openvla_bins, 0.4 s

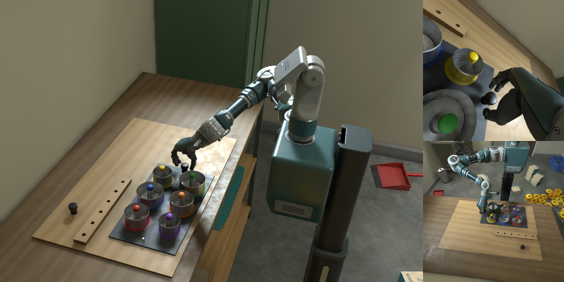R -101 89 1749, -3 78 62, -86 -33 38, 45, tips 14 16 124, 24 76 125, 6 76 125, -10 41 60, -22 40 54. Base. Camera 1135, 4 -82 -58

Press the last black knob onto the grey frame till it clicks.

102 106 92 128 120 123 124 129 129 128 127 128 128 128 128 128 128 129 131 128 128 131 128 128 128
